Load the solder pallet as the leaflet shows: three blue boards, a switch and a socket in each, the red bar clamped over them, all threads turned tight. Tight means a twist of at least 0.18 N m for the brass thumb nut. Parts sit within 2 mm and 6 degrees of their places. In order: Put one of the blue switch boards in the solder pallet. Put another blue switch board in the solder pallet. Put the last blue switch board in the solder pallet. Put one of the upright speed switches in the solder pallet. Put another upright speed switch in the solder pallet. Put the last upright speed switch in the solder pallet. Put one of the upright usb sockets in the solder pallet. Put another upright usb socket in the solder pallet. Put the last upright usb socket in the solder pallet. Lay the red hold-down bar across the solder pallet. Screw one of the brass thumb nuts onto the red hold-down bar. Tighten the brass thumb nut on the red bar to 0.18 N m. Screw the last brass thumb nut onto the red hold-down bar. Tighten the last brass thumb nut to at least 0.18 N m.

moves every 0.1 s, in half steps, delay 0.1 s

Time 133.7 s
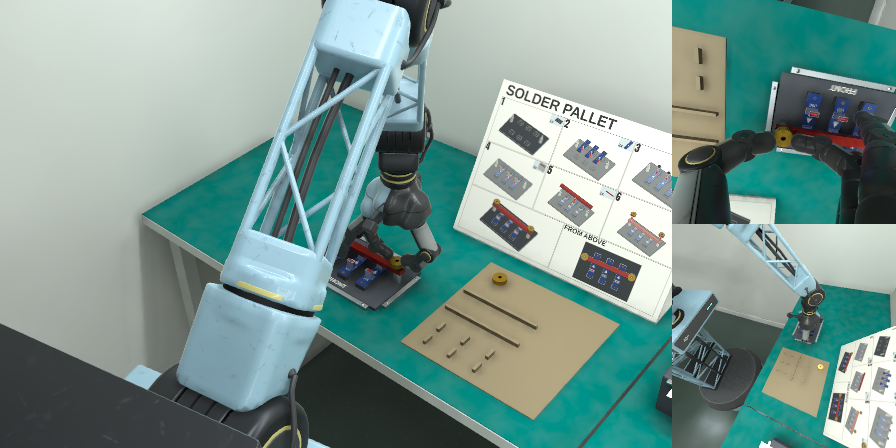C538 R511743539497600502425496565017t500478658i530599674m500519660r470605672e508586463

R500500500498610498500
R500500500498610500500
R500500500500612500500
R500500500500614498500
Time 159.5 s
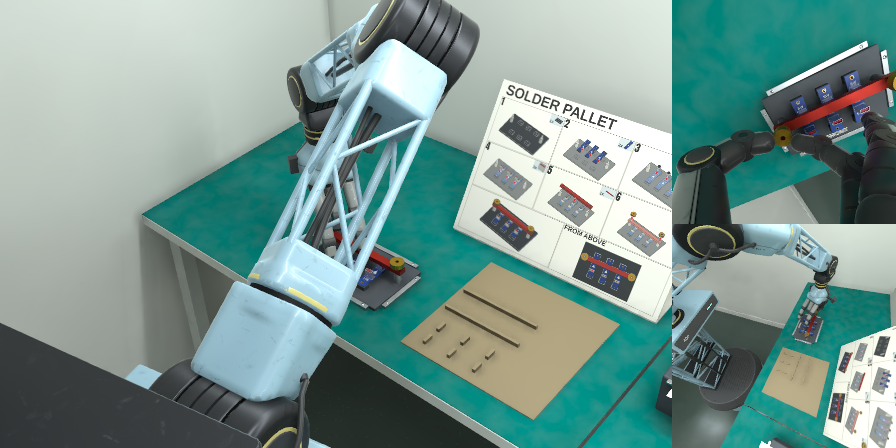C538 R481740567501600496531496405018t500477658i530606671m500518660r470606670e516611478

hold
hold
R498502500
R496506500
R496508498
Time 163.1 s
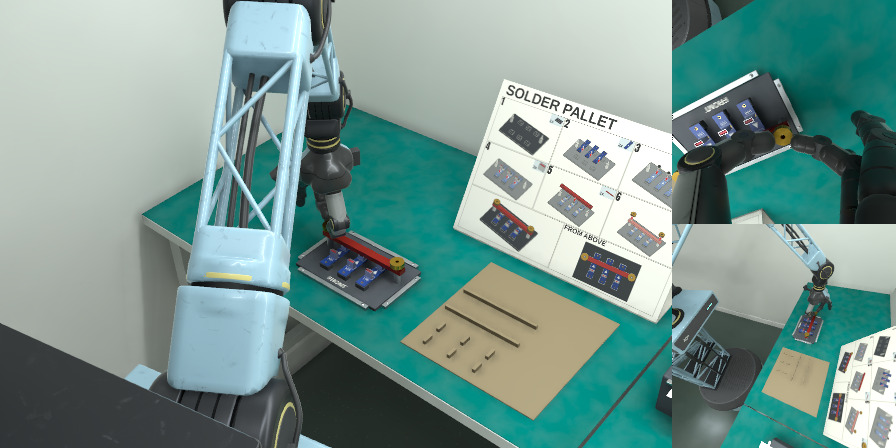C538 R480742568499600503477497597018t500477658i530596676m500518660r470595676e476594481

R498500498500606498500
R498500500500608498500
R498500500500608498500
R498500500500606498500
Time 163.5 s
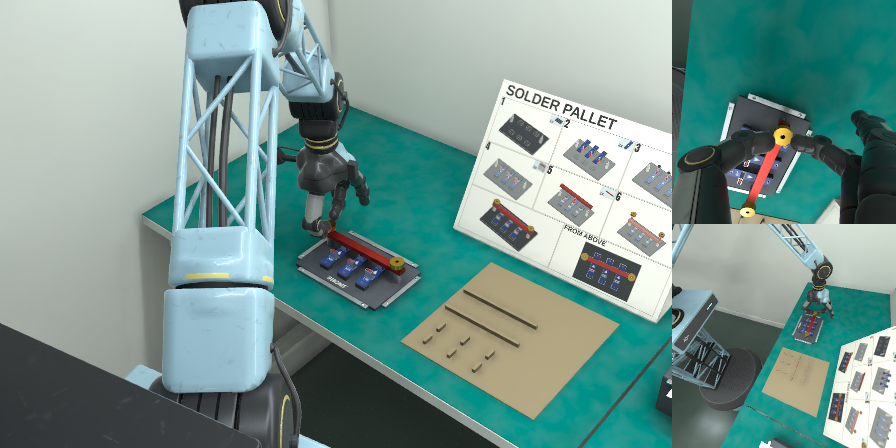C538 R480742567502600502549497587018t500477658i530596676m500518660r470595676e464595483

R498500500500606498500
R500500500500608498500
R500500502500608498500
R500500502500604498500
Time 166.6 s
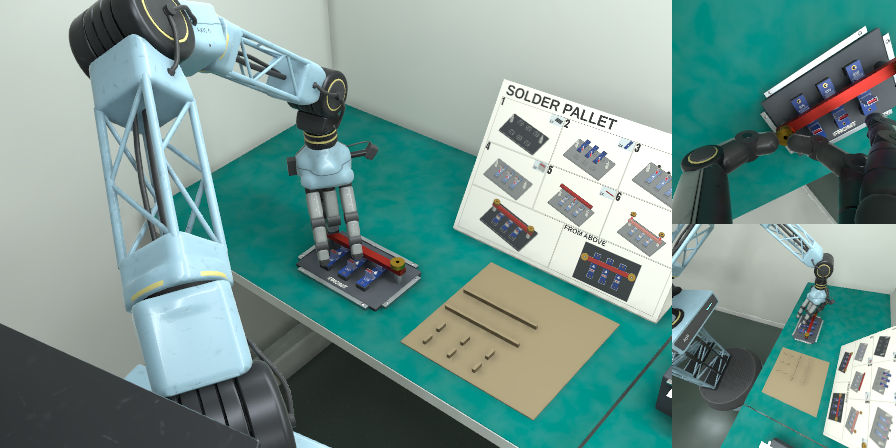C538 R479742567501600497521497402015t500479658i530612667m500517660r470613666e431608487

Rt500497500i500510492r500509493
hold
hold
R500498498t500501500i500501499m500499500
R500498496
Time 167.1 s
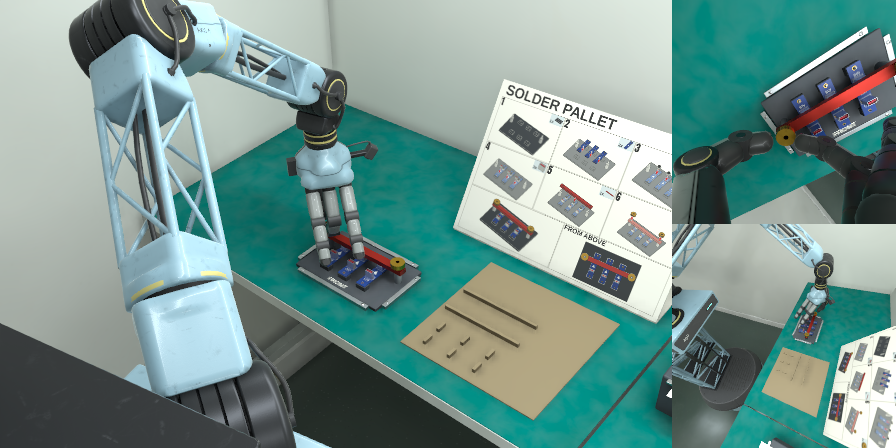C538 R479742567501600497522497402025t500475658i530624657m500523660r470625657e431608487

R500498494
R502500494
hold
R500500496
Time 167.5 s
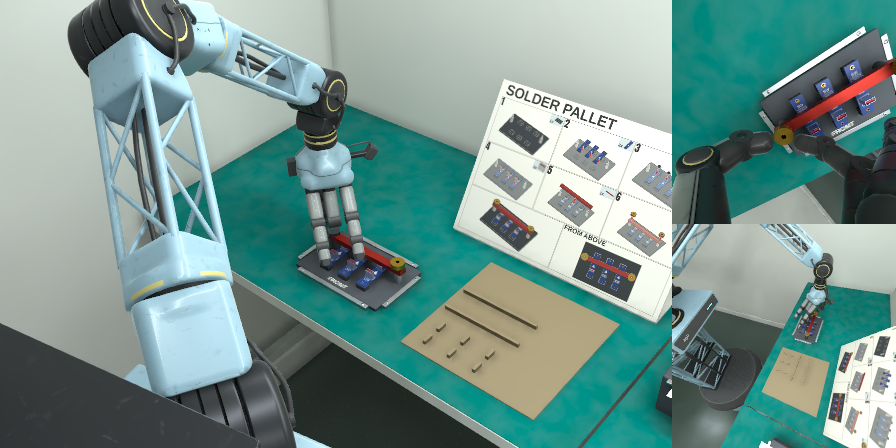C538 R479742566501600497522497402023t500475658i530625657m500522660r470625657e431608487

R500500498
hold
hold
R500500500498486500500
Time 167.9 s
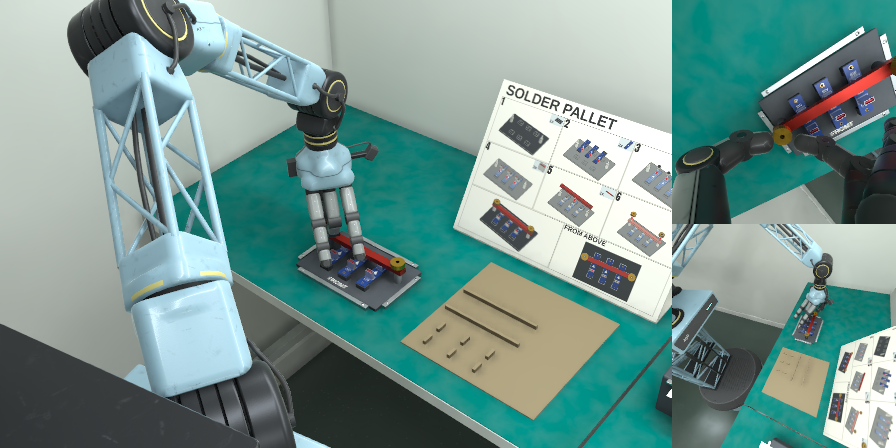C538 R479742566501600497522497402023t500476658i530625657m500522660r470625657e431607487

R500500500498466500500
R500500500500440500500
R500500500500422500500
R500500500498406500500
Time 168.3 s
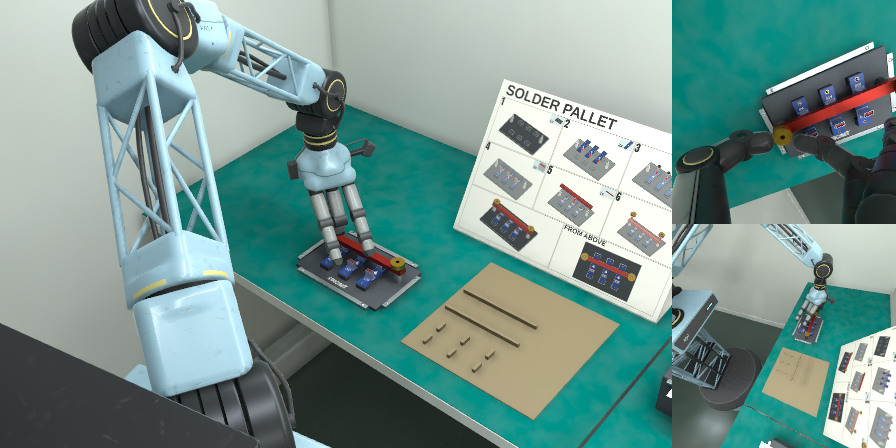C538 R480742566502600496542496409023t500476658i530625657m500522660r470625657e433606487

R502502502498400500500
R502502502500396500500
R502500500500396500500
R500500500500394500500
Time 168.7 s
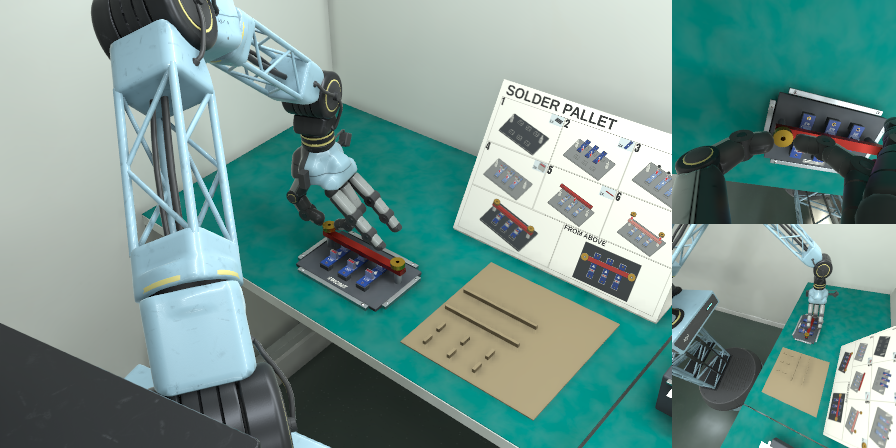C538 R480743567504600497590495456023t500476658i530625657m500522660r470625657e440602486

R500502500500394500500
R500500500500396500500
R500500500500396500500
R500500502500396500500e551482492
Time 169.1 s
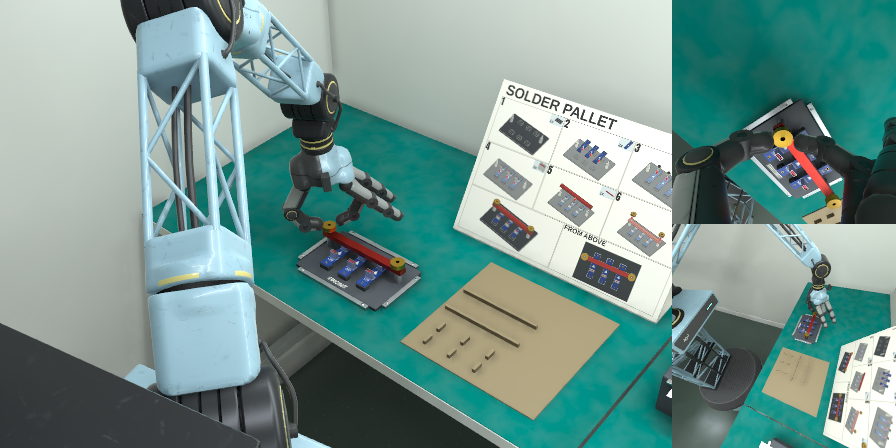C538 R480743567506600501596494528023t500476658i530625657m500522660r470625657e450597484

R500500500500396500500
R500500498500396502500
R500500500500394502500
R502500500500394502500
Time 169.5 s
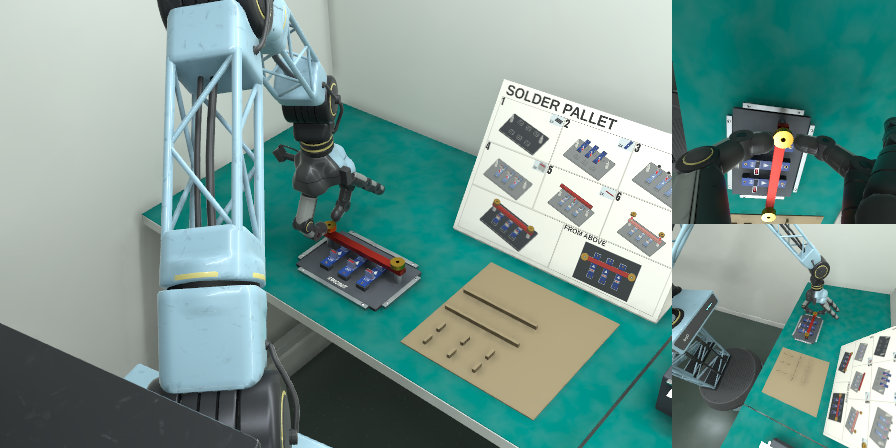C538 R480743567503600505544494590023t500476658i530625657m500522660r470625657e465593482

R500500500500396502500
R500500500500396502500
R502500500500396502500
R500502498500396504500
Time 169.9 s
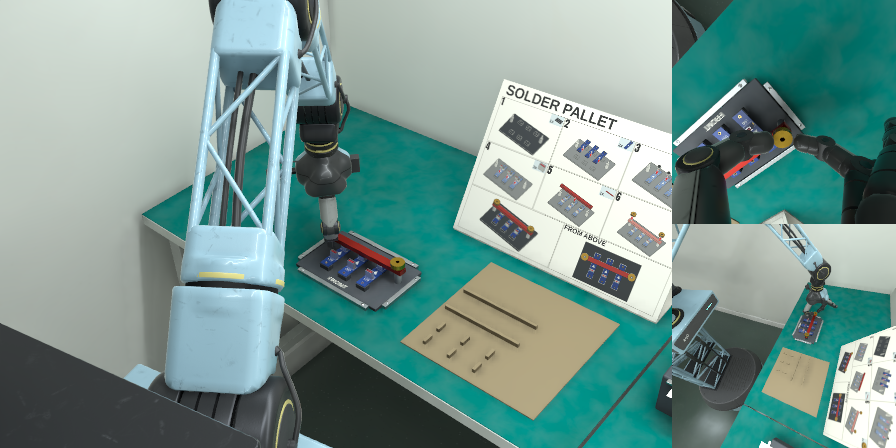C538 R480743567499600506472494596023t500476658i530625657m500522660r470625657e479594480

R500500498500396504500
R500500500500396502500
R500500500500396502500
R500502500500396502500
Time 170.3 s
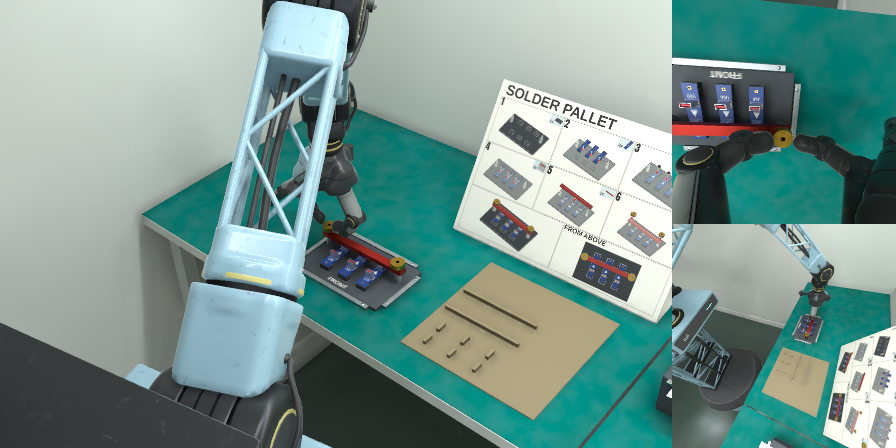C538 R480743567495600504420494560023t500476658i530625657m500522660r470625657e490596480

R502500500500394502500
R500500500500394502500
R498500500500396502500
R500502500500396502500
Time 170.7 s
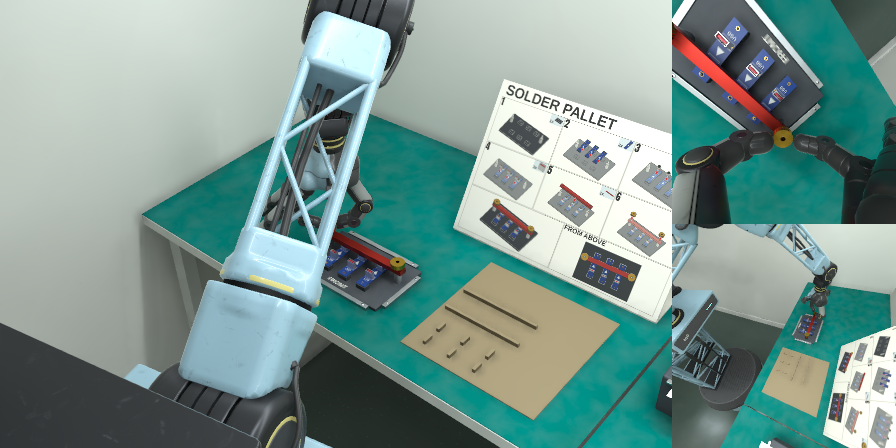C538 R480743567494600499402494481023t500476658i530625657m500522660r470625657e504603479

R500502500500396502500
R500500500500396500500
R500500500500396500500
R500500498500394500500
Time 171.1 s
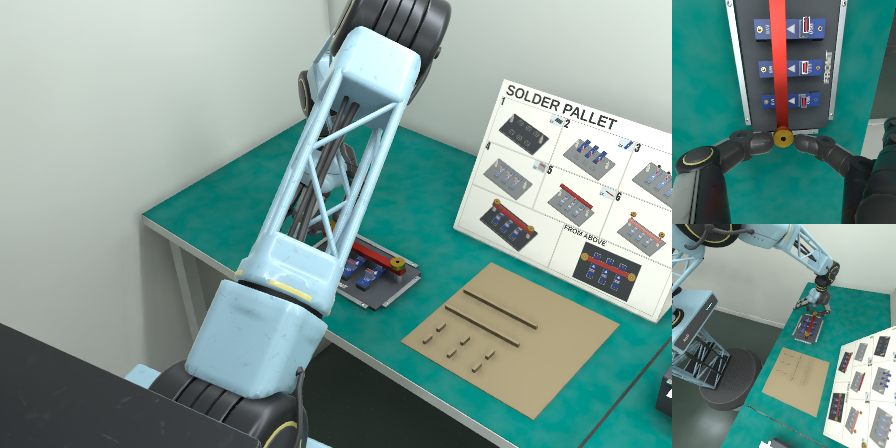C538 R480743567496600495433493426023t500476658i530625657m500522660r470625657e509607480

R500500500500394502500
R500500500500396502500
R500502500500398502500
R500500500500428500500
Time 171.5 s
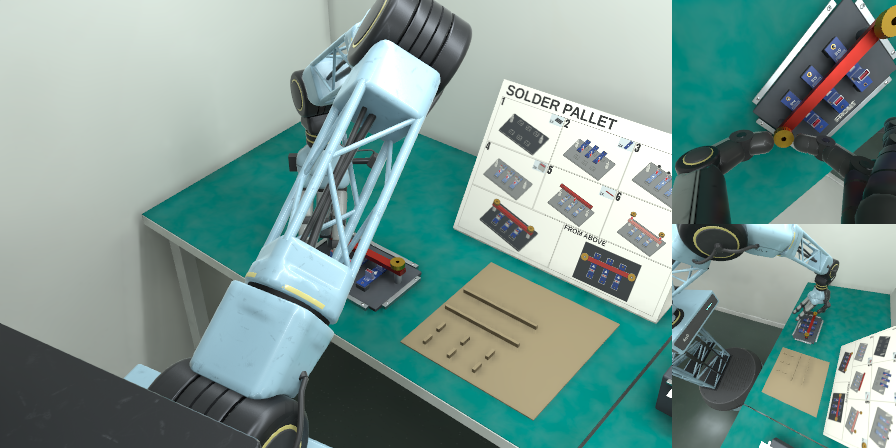C538 R480743567500600493500493400023t500476658i530625657m500522660r470625657e515613480

hold
hold
hold
R500500500500500500500
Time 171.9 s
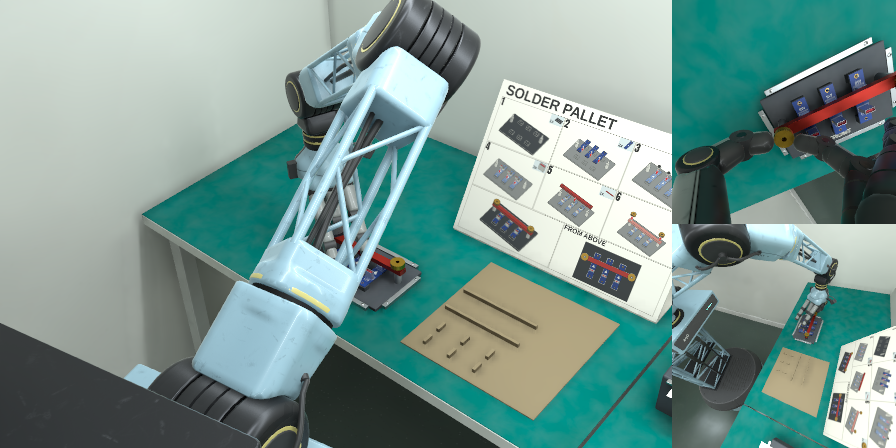C538 R480743567502600493531493405023t500476658i530625657m500522660r470625657e517615480

hold
hold
Rt500502500m500497500
R500500498502502500500t500505500m500495500
R500500498500504500500m500495500
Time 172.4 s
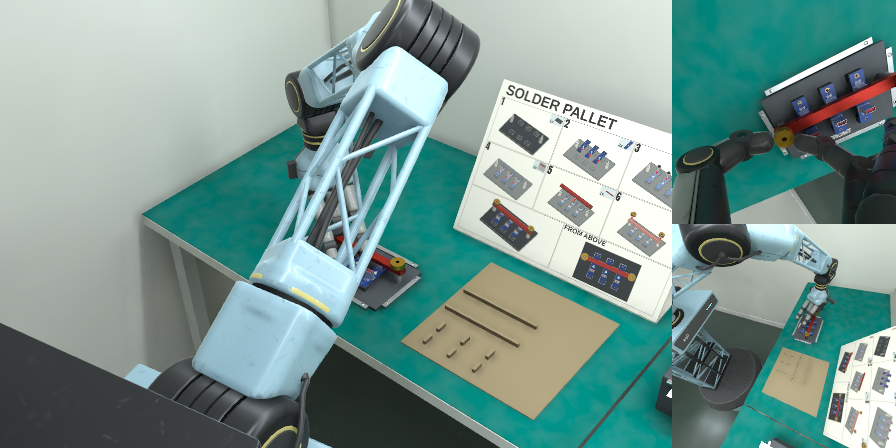C538 R480743567502600493531493405023t500476658i530625657m500521660r470625657e517615480

R500500500500506500500t500504500m500500499
R500502500500510500500t500500499i500499501m500497498
R500502500500518500500t500501498i500495505m500494497r500497503
R500500498500538500500i500493506r500494505
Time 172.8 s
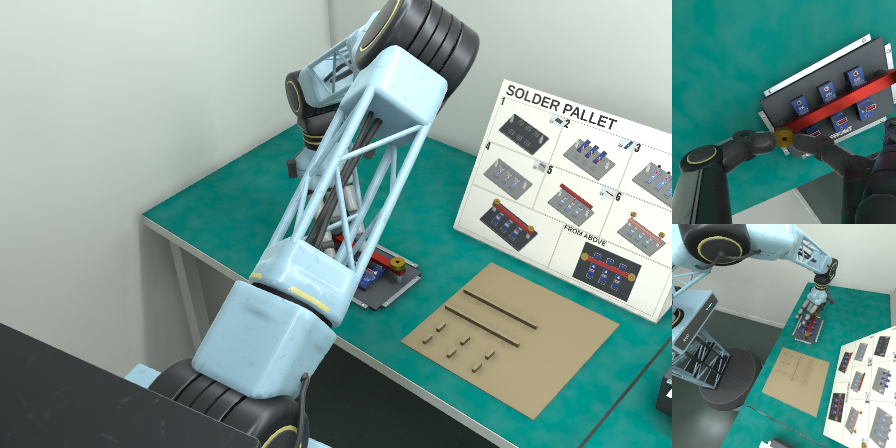C538 R480743567502600494527493404019t500479658i530625657m500521660r470625657e516614480

R500500500500560500500t500502499i500493506r500493506
R500500500500582500500i500494504r500494505
R500500500500594500500i500494504r500494504
R500500500500602500500t500503499i500494504r500496503
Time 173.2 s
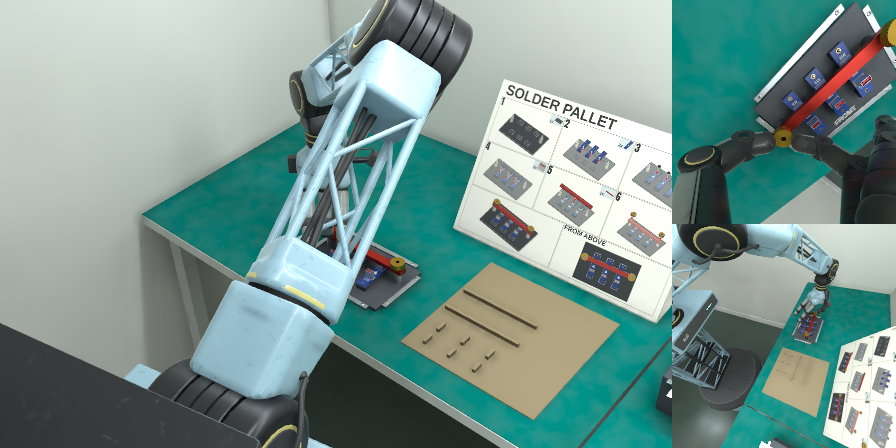C538 R480743567499600493490493401018t500478657i530617663m500519660r470618663e514612480

R500500500500604498500i500492505m500494498r500495503
R500502500498606498500t500504498i500492505r500492505
R500502500498606500500t500505498i500492505m500493497r500492505
R500502500500606500500i500492505m500492497r500492505
